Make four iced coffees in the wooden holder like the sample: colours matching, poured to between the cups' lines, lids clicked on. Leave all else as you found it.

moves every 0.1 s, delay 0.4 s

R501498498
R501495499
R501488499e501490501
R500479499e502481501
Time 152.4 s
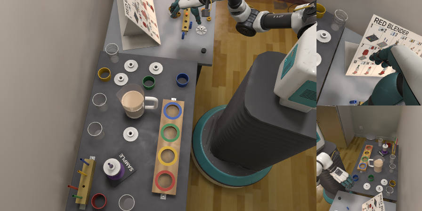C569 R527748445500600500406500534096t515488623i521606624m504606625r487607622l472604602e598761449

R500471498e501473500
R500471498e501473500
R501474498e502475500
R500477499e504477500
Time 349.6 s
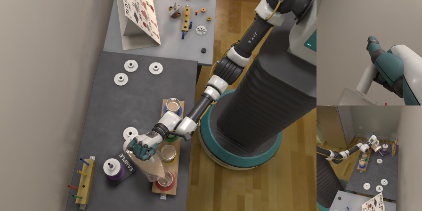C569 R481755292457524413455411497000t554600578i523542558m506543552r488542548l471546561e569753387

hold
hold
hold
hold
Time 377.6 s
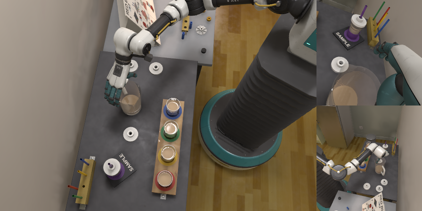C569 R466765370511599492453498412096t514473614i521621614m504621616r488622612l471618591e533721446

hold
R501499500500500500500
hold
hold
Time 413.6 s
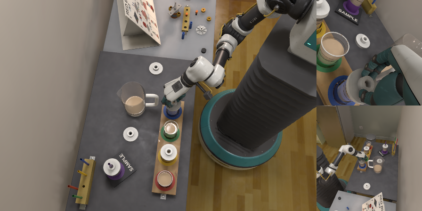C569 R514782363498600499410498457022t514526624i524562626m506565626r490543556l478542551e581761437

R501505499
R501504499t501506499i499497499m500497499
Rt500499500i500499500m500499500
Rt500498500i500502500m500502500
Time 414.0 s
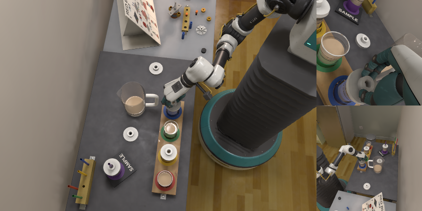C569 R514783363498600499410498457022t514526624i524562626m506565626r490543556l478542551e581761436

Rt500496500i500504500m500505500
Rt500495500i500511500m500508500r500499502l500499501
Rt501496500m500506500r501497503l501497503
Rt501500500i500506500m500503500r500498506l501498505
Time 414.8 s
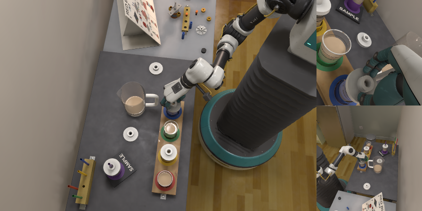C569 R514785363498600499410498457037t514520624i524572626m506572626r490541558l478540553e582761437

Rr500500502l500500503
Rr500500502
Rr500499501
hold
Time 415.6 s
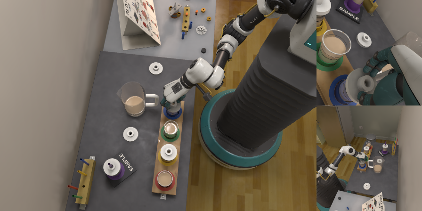C569 R514785363498600499410498457035t515522624i524572626m506572626r490541566l478539559e582761437

R501487499
R501477499
R500470499
R498468497500502500500
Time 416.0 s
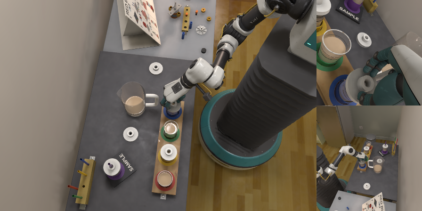C569 R514785363498600499410498457035t515522624i524572626m506572626r490540566l479539560e582761436

R494472494500503500500
R488481488500505500500
R481490483500506500500
R474500477500507499500
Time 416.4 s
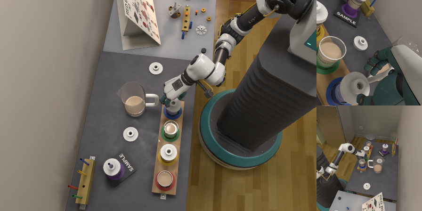C569 R514776363498600499409498458044t514517624i524577626m506576626r490540566l479539560e579760436

R469505474500507500500
R467507473500507500500
R466504475501507500500
R466500476500507500500
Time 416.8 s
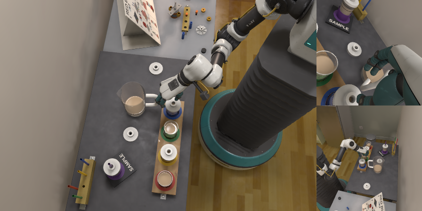C569 R508770359498600499407498464044t514517624i524577626m506576626r490540566l479539560e573760428

R466497477500507500500
R466498479500506500500
R466500482500505500500
R466504486500504501500
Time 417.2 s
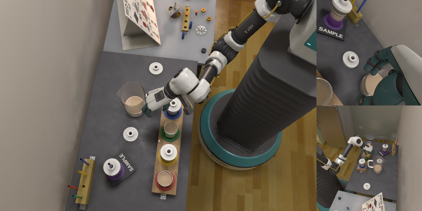C569 R495773349499600500404499473044t514517624i524577626m506576626r490540566l479539560e568759412

R467507490
R471514493
R476521495
R482532496500500500500
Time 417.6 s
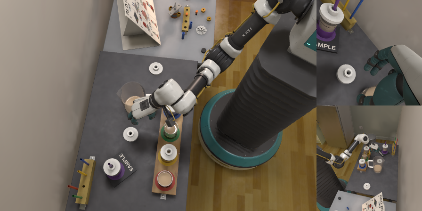C569 R482773341500600500402500480044t514517624i524577626m506576626r490540566l479539560e561753400

R487540498
R493545499499501500500
R497544500
R500535500
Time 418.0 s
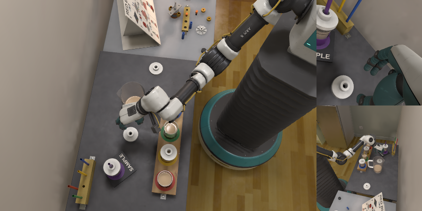C569 R470780338500600500402500482044t514517624i524577626m506576626r490540566l479539560e555748394

R501523500500500501500
R501510500
hold
hold
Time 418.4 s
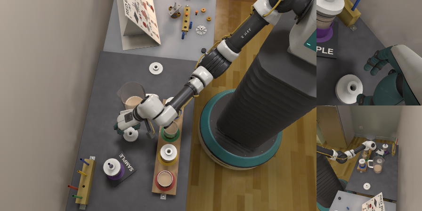C569 R467797337501600500402501482045t514517624i524577626m506576626r490540566l479539560e555746391

hold
hold
hold
R502498501
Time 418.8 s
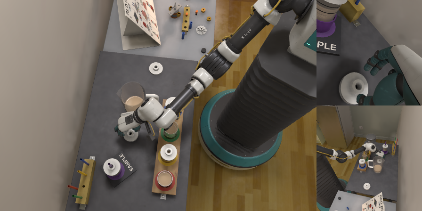C569 R467802337500600500402500482045t514517624i524577626m506576626r490540566l479539560e556746390

R502497502
hold
hold
hold
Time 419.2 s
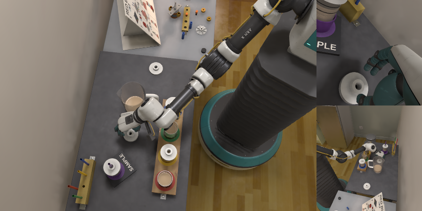C569 R467802337500600500402500482045t514517624i524577626m506576626r490540566l479539560e556746390

R502503499
R502508498t501506500i500494499m500494499
R502515498
R502518499i500495500m500495500
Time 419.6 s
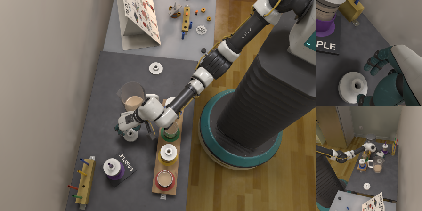C569 R467802337500600500402500482045t514517624i524577626m506576626r490540566l479539560e556746390

R502517501t500504500i500496500m500496500
R502511501t500503500i500496500m500496500
R501504500t500503500i500495500m500495500
Rt500504500i500496500m500495500
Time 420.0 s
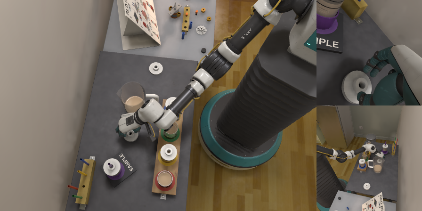C569 R467806337500600500402500482035t515522624i524572625m506571625r490540566l479539560e556746389

Rt500504500i500496500m500496500
Rt500499500i500496500m501500500
Ri500496500m500501500
R502499501t500504499i499500500m500498499
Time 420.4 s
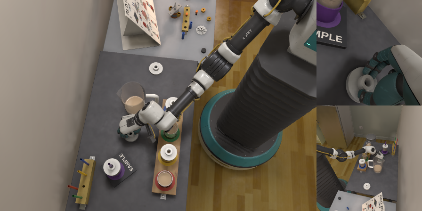C569 R467811337500600500402500482027t515525624i524567625m506566625r490540566l479539560e556745387

Rt501510498i499499499m500496498r500500499l500500498
Rm500496499r500500497
Ri500497499m500496499l501500497
R501495500r500500497
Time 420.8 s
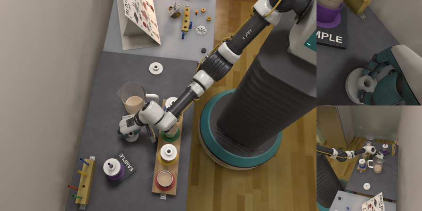C569 R467811337500600500402500482026t515524624i524563625m506566625r490540566l479539560e556745387

R501490500t500508498m500495498r500500497l501500497
R501481500i499496499
R501471500500499500500r500500497l500500498
R502460500500498500500t500509498r500500497l500500498
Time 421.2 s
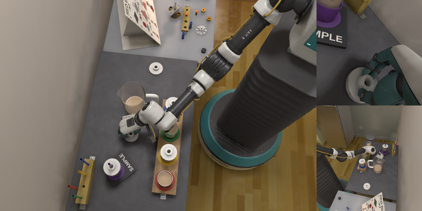C569 R467811337500600500402500482023t516527624i524565625m506565625r490540563l479539557e556745387

R503453499500497500500l500500498
R505449495500496500500r500501498l500501498
R507447490500493500500t500510498m499494498l500501498
R511452486500490500500t500511498i500496499r499501499
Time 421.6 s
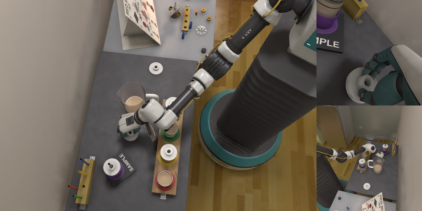C569 R467803337500600500402500482023t516527624i524564625m507565625r490540560l479539555e556746389

R514461482500488500500r499501499l500501499
R518473477500486499500i499495499m500494498
R521482471500483499500i499495499r500501499l500501499
R524489467500481500500r500501499
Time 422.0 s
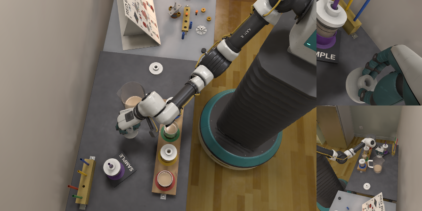C569 R469784334500600500403500475023t516527624i524564625m506565625r491541558l479540552e555747391

R525492465500480500500
R526493466500480500500
R527493467500480500500
R528494467500480500500
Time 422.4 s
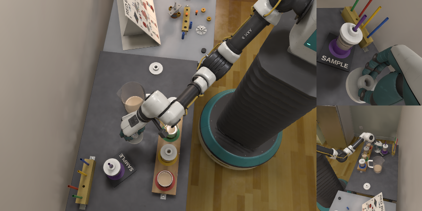C569 R476775325500600500410500456022t516527624i524564625m506565625r490542557l478541551e556745388

R528495467500480500500
R528498467500480500500
R528499465499480500500
R529502463499480500500
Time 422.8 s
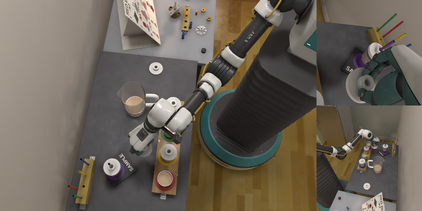C569 R485773311500600500425500433022t516527624i524564625m506565625r490542556l478541551e559744381

R529504462500481500500
R526506467500483500500
R519504476500487500500
R511503486499492500500
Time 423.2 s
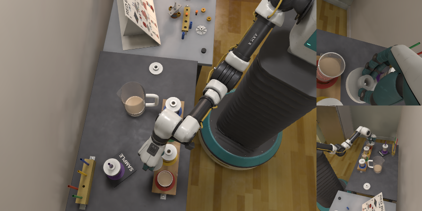C569 R494773300500600500443500418022t516527624i524564625m506565625r490542556l478541551e563742374

R505500495
hold
hold
R502498500t499511497r500501499
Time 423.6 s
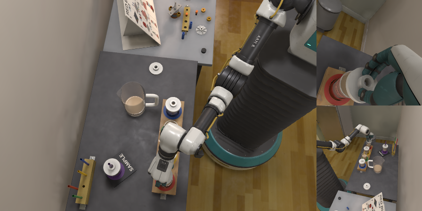C569 R504775286500600501465501406022t516527624i524564625m506565625r490542556l478541551e566738367

hold
R502502500
R501506500500500499500
R501512500
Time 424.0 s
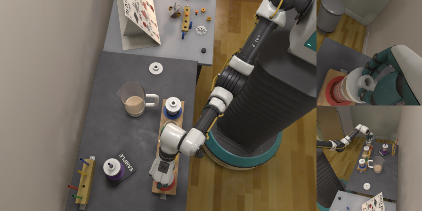C569 R505776285500600500466500406022t516527624i524564625m506565625r490542556l478541551e566737366

R501516500500500499500
R501516500
R501513501
R501507500
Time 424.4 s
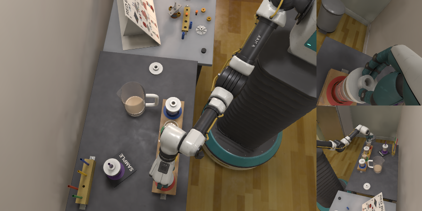C569 R505778285501600500466500406022t515527624i524564625m506565625r490543556l478541551e566737366

R502504501
R502501500
hold
hold
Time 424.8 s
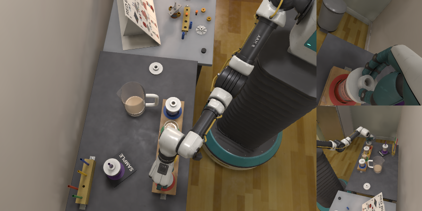C569 R505784285502600500466500406022t515527624i524564625m506565625r490543556l478541551e566737366

R502503501
R502507501
R502511501
R502515501
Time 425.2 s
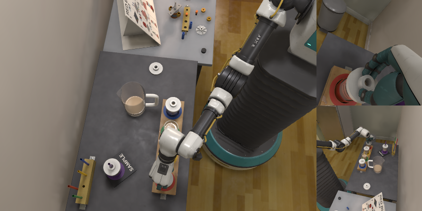C569 R505785285501600500466500406022t514527624i524564625m506565625r490543556l478541551e566737366

R502516501
R502518501t501512498
hold
hold
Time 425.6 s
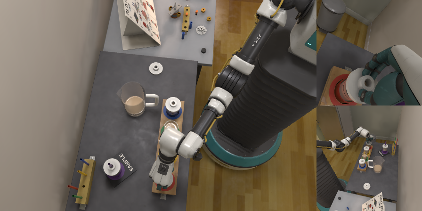C569 R505785285501600499466499406022t514527624i524563625m506564625r490543556l478541551e565737366

R502513502
R502508502
R502501502
R502495502
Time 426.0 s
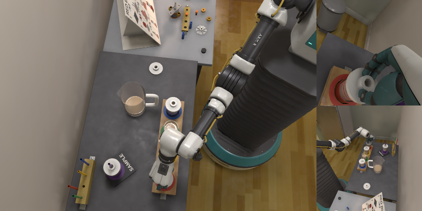C569 R505785285501600499466500406022t515526624i524563625m506564625r490543556l478541551e565736365

R502491501
R502488501
hold
R503493501
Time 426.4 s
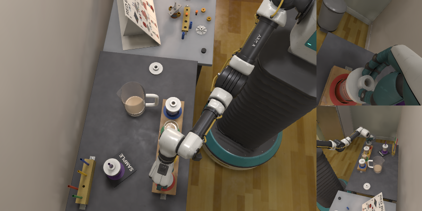C569 R505785285502600500466501406022t515527624i524564625m506564625r490543556l478541551e565736365

hold
hold
hold
hold
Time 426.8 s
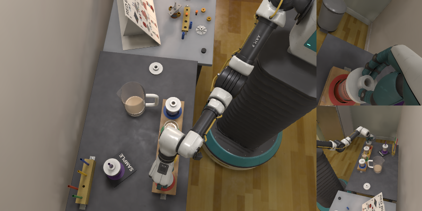C569 R505782285502600500466501406022t515527625i524564625m506565625r490543556l478541551e566737366

hold
R501501500
R501504501
R501506501
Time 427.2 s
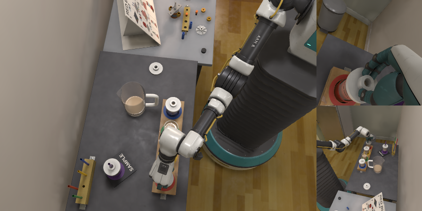C569 R505782285502600500466500406022t515527625i524564625m506565625r490543556l478541551e566737366

R501504501t501508498i499497499m500495499
R502502500t500503500i500499500m500498500
Rt500499500i500501500m500501500
Rt500497500i500503500m500503500
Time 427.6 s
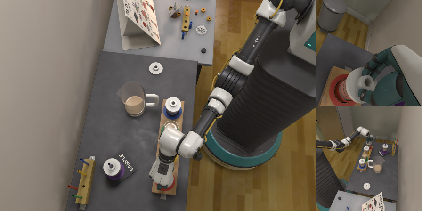C569 R505783285502600500466501406022t515527625i524564625m506565625r490543556l478541551e566737366

Rt500495500i500505500m500505500
Rt500493500i500508500m500508500r500498504l500499504
Ri500506500m500508500r500499503l500499503
Rt500495499m500507500r500498507l501498506
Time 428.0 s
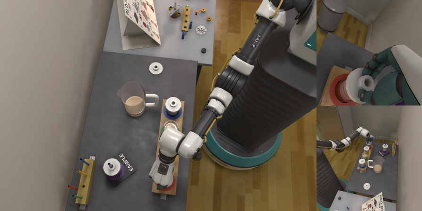C569 R505785285501600500466500406024t515526625i524564625m506565626r490543556l478541551e566737366

Rm501505500r500499504l500500503
Rt500499499l500500503
Rt500502500r500500502l500500502
Rm500501500r500500502
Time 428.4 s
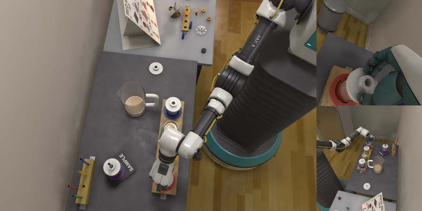C569 R505785285502600500466500406036t515521625i524572625m506572625r490541558l478541553e566737366

Rm500499500r500500502
Rr500500502l501500501
Rr500500502
Rm500498500l500500501
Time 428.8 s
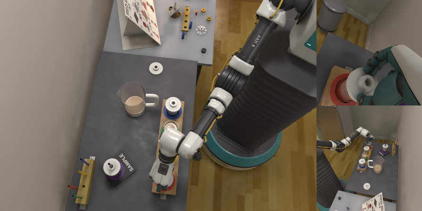C569 R505785285502600500466500406040t515519624i524573625m507576625r490540563l478540557e566737366

R501495501t500497500i500504500m500502500
R501490501i500505500l500499501
R501480500i500504500
R501469500i500501500m499500500
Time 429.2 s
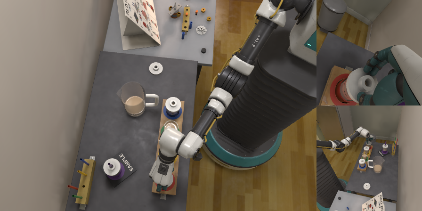C569 R505785285501600500466500406039t515520624i524573625m507575625r490540565l479540559e566737366

R501455500500499500500m500499500
R501445502500498500500
R500438504500496500500
R500438508501494500500
